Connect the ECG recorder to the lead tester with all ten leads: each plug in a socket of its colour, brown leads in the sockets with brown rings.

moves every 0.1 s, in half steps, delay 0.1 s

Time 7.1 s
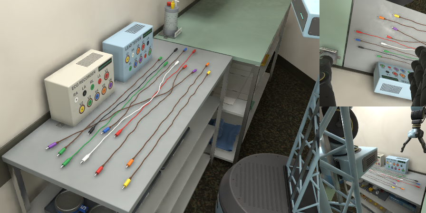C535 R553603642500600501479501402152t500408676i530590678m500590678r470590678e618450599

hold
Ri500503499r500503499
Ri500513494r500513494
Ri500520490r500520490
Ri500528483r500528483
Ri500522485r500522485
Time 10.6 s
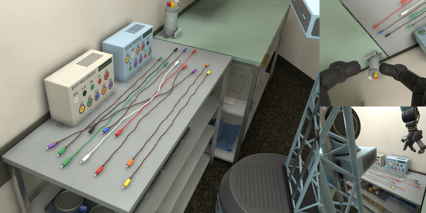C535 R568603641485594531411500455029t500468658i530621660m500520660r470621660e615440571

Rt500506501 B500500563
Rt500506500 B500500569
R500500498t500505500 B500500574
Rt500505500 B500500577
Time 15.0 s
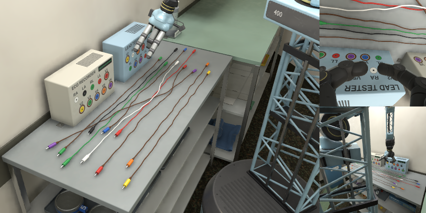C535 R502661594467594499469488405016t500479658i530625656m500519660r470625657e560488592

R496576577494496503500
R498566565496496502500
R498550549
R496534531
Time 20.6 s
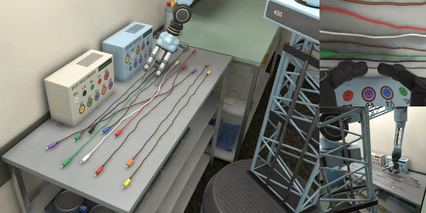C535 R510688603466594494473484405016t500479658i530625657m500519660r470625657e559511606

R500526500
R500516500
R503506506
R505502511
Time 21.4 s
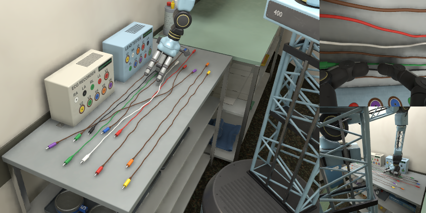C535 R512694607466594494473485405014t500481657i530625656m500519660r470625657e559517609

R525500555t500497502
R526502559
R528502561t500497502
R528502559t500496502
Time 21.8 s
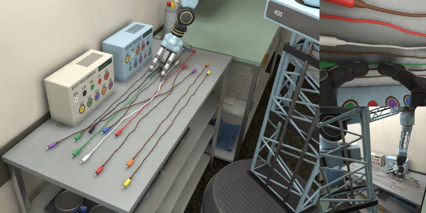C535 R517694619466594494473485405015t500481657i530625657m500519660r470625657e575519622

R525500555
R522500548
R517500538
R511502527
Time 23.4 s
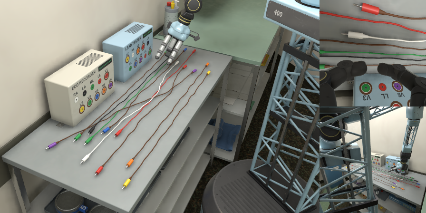C535 R523681621466594494473484405017t500478659i530625657m500519660r470625657e587509625

R505486427e434464442
R503494443e446480452
R503502461500498498500e462492469
R502504482
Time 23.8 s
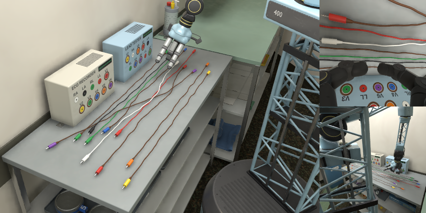C535 R524679607466594494473485405016t500479658i530625657m500519660r470625657e571502611

hold
hold
hold
R500518500
R500536502
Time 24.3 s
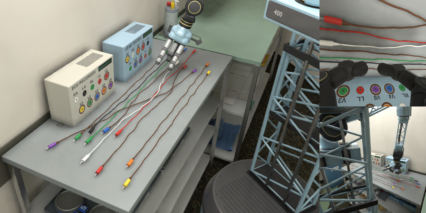C535 R524679606466594494473485405016t500479658i530625657m500519660r470625657e570502611

R500550502
R498550502
R498544502
R500536502
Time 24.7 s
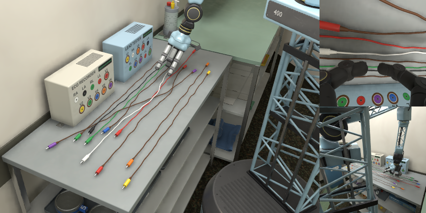C535 R524688606467594494474484405016t500479658i530625657m500519660r470625657e566510612

R500526502
R502516500
R502506504
R505502507
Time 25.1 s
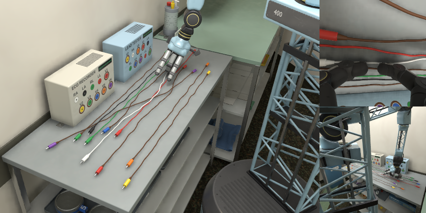C535 R524694607466594494474484405016t500480657i530625657m500519660r470625657e564515612

R510502517
R513502527
R517502538t500498501
R520500544
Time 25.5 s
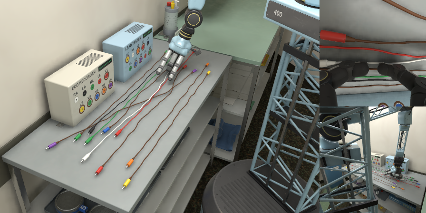C535 R525694610467594494474485405014t500481657i530625657m500519660r470625657e567515615

R522500544t500497502
R519500540
R514502532t500497502
R511502525
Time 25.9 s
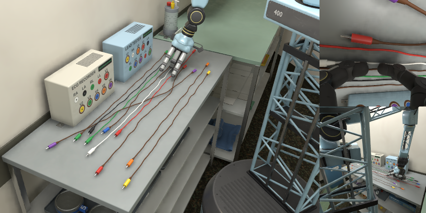C535 R529694618467594494474485405015t500480657i530625657m500519660r470625657e577517622

Rt500496502
R505500505
Rt500496503
hold
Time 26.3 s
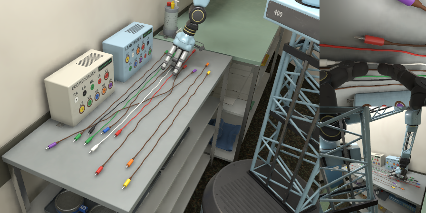C535 R531694621467594494474485405016t500480657i530625657m500519660r470625657e581517624

R500500500
R500484500500502500500
R500464502500504500500t500497502
R502450512500518500500t500499500
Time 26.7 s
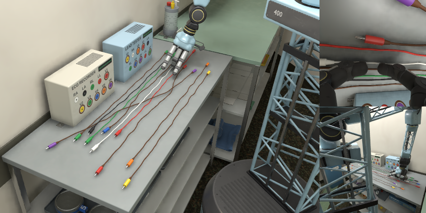C535 R531693621467594494473485405017t500478659i530625657m500519660r470625657e581516624

R505452524500534498500t500501499
R508462533499548496500t500502498
R513472543499556494500
R520480548499560492500
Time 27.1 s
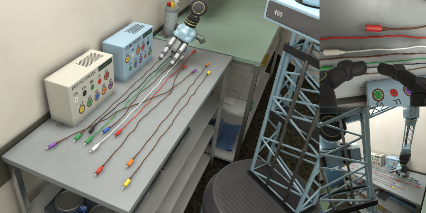C535 R532683627468595503449485415017t500478658i530625657m500519660r470625657e577505617

R524484549499560492500
R526490549499560492500
R528492549499560492500
R526496547497560490500
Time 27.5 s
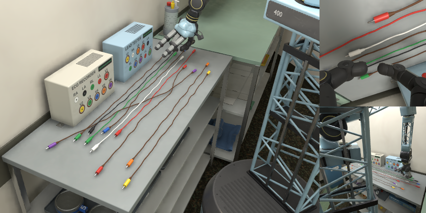C535 R537680637476596513418487445017t500479658i530625657m500519660r470625657e571501611

R522498546495560491500
R513498543493560491500
R505500538493560493500
R490500530493558493500
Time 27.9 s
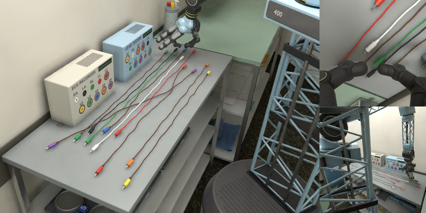C535 R541679647488598517402490485017t500479658i530625657m500519660r470625657e567502609

R472500518493554495500
R459500511493546495500
R456502504494538497500
R459504497496526499500
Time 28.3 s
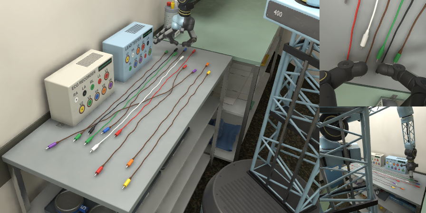C535 R536680650497599514403494522017t500479658i530625657m500519660r470625657e560505604

R469506496498518498500
R479504497
hold
R500500500502500502500
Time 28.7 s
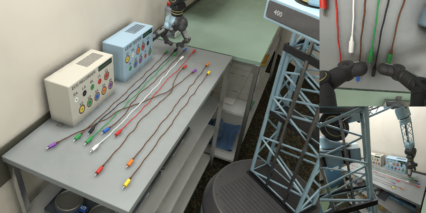C535 R530681650500599513406495533017t500479658i530625657m500519660r470625657e556507601

hold
R500500500500500500500
hold
hold
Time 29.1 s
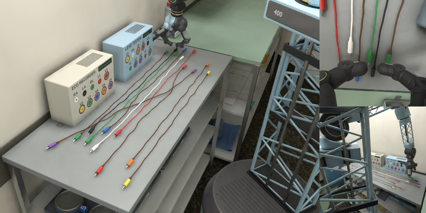C535 R530681650499599513406495533017t500479658i530625657m500519660r470625657e556507601

R507514505
R510528513
R514542518
R513544521
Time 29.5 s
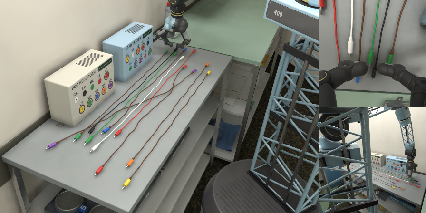C535 R531684652499599513406495533017t500479658i530625657m500519660r470625657e556512604

R512542515
R507534511
R502526504
R500518500
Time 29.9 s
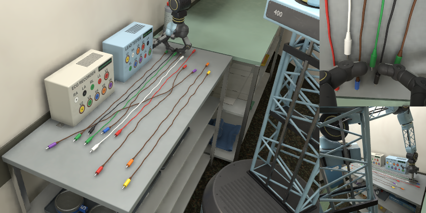C535 R533693655500599513406495533017t500479658i530625657m500519660r470625657e557519607

R497510490
R492504483
R487500477
R489500477
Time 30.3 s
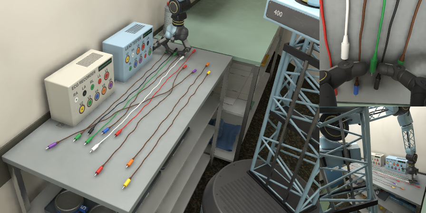C535 R533694653499599513406495533016t500479657i530625657m500518660r470625657e555520607

R494506487
R498510496t500501501
hold
hold
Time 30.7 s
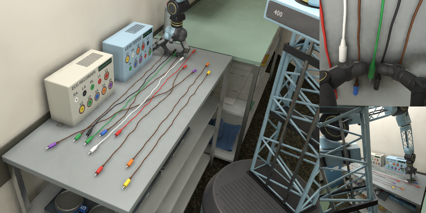C535 R531695650499599513406495533016t500479657i530625657m500518659r470625657e554520605

Rm500500501
R500508498
hold
Rt500500501m500498501
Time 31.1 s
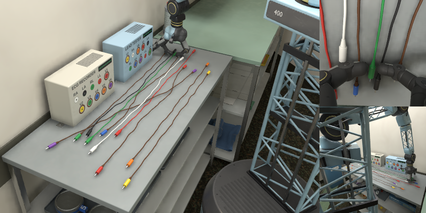C535 R531695650499599513406495533016t500479658i530625657m500519659r470625657e554520605

Rm500496500
R498506500t500499500
Rm500496500
Rm500496501
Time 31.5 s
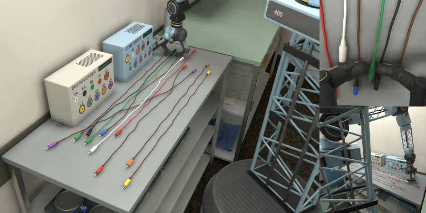C535 R531695650499599513406495533013t500479657i530625657m500516659r470625657e554520605

R500506498m500496501
Rm500496501
Rm500496501
R502504498m500496501
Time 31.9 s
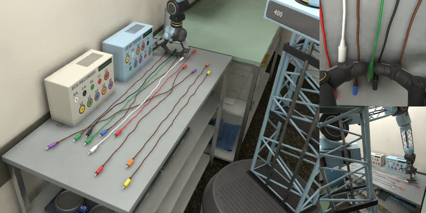C535 R531695650499599513406495533010t500478657i530625657m500512659r470625657e553520605

R502500498m500496501
R502496500m500496501
R502488500m500495500
R500480500m500495500
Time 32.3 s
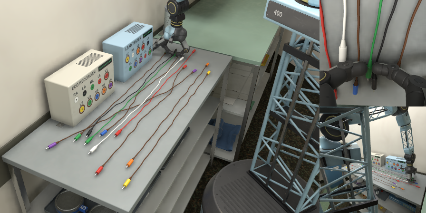C535 R531694650499599513406495533006t500478658i530625657m500508661r470625657e554519605

R500476500t500506499i500498502m500495497r500498502
R500480500t500507498i500495504m500495496r500495504
Rt500507498i500495505m500495496r500495505
Rt500505498i500495504m500495497r500495504
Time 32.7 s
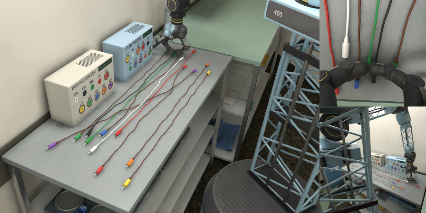C535 R531690650499599513406495533000t500482657i530623658m500503658r470623658e554516604

Rt500505498i500495504m500496497r500495504
Rt500505498m500495497
Rt500505498i500496503r500496503
Rt500502499i500492506m500499499r500492506
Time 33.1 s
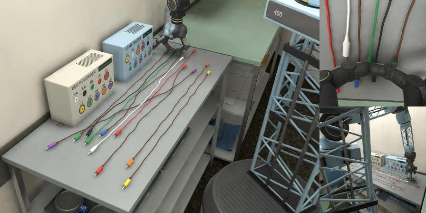C535 R531690650499599513406495533000t500484657i530617663m500503658r470617663e554515604

Rt500500501i500492505m500501500r500492505
Rt500499500i500494504m500501500
Rt500500499
Rt500500499
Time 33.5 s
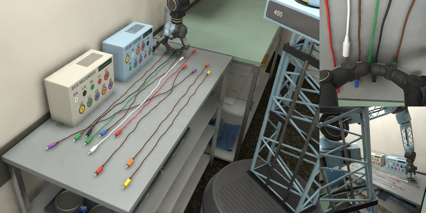C535 R531690650499599513406495533000t500483657i530609669m500505659r470608669e554515604

Rt500501500i500501499r500501499
Rt500500501i500505496m500503501r500506497
Rt500498501i500512491m500510502r500511493
Rt500496500i500513490m500513501r500513490
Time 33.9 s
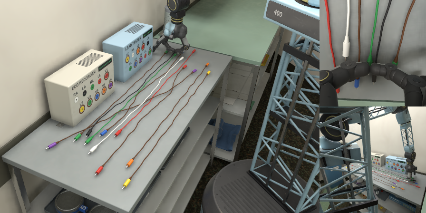C535 R531690650499599513406495533000t500483657i530611667m500506659r470613667e554515604

Rt500496500r500508493
Ri500506495m500506500
Rr500505496
hold
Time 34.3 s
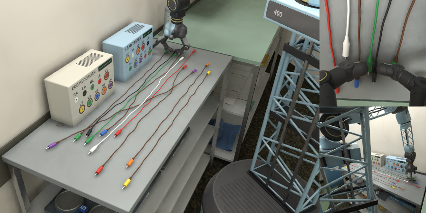C535 R531690650499599513406495533014t500480657i530622658m500517660r470619662e554515604

hold
Rr500504496
hold
Rr500503497
Rr500504496
R502504498500498500500r500503497
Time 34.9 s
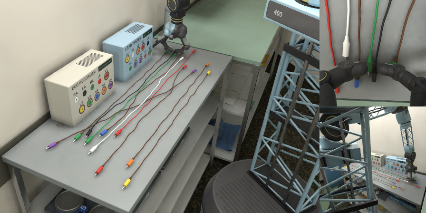C535 R531690650499599513406495533016t500479657i530624657m500518660r470621660e554515604

R506518497500494500500r500505496
R507530495500494500500
R506530497500496500500r500503497
R502520500
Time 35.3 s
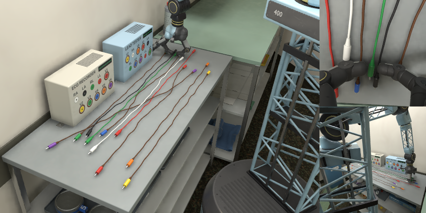C535 R532694650499599513405495530016t500479657i530624657m500518660r470625657e554518605

Rt500500501
hold
Rt500500502m500500501
hold
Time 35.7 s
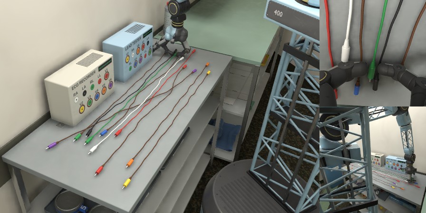C535 R532695650499599513405495529016t500480656i530624657m500519659r470625657e554519605

Rt500499503
hold
Rt500496503m500503502
R500508500t500491503m500508502
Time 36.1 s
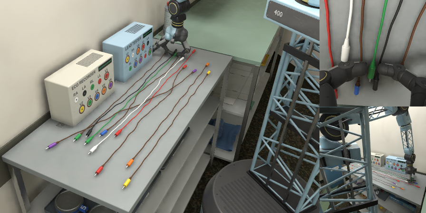C535 R532695650499599513405495529016t500480657i530624657m500519659r470625657e554519605

R500506500t500486503m500513502
Rt500480503m500518501
Rt500478504m500519501
Rt500480503m500515500
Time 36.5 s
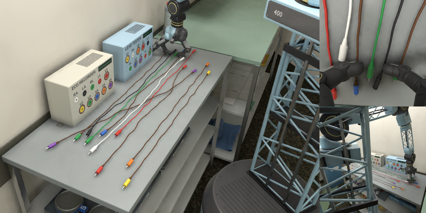C535 R531694650499599513405495529043t500468657i530624657m500534660r470625657e554519605

Rt500484502m500510500
Rm500505500
Rm500501500
Rt500494502m500499500
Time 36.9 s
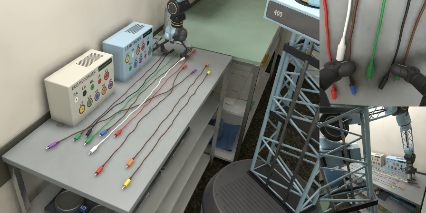C535 R531694650499599513405496529061t500458657i530624657m500542660r470625657e554519605

Rt500497503m500497501
Rt500498503m500496500
Rt500500503m500495500
Rt500502503m500494500
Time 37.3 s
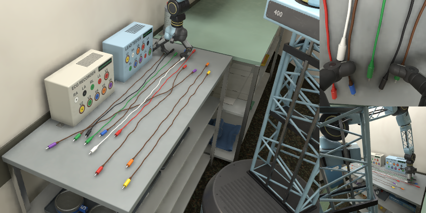C535 R532694650500599513405496529058t500458658i530624657m500539660r470625657e554519605

Rt500503503m500495500
R502506498t500503501m500495500
R500498500t500507500m500494500
R500490500t500510500m500492500
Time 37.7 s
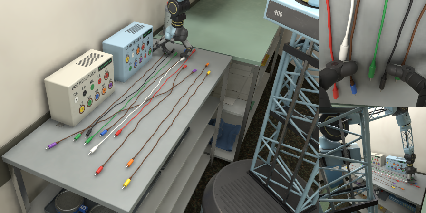C535 R532694650500599513405496529047t500462658i530624657m500532660r470625657e554519605

R500486500t500512500m500490500
R500488498t500509500m500489500
R500492500t500509500m500495500
Rt500503500m500495500
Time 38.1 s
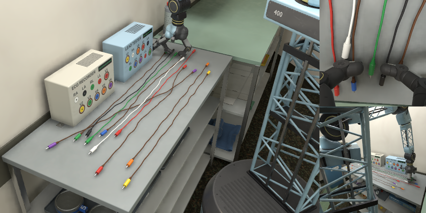C535 R532692650499599513405495529026t500472658i530624657m500522660r470625657e555517605

Rt500502500
R500500500t500502499
R500502500t500504499
R500506500t500501499m500497499r500499501
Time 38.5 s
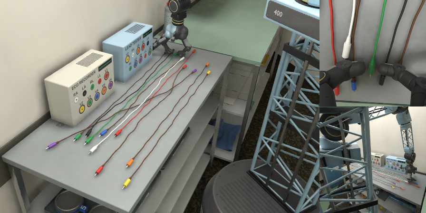C535 R532692650499599513405495529019t500476658i530624657m500519660r470625657e555517605

R500512500t500506497i500496504m500489495r500495505
R500516500t500502500i500501500m500501500r500501500
R500518500r500501499
R500514500
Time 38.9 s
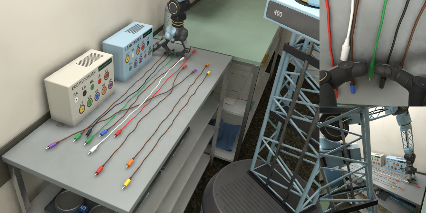C535 R532694650499599513405495529012t500480657i530624658m500514658r470624658e555518605

R500508498m500502501r500501499
R500506498r500503497
Rt500499502i500502498
hold
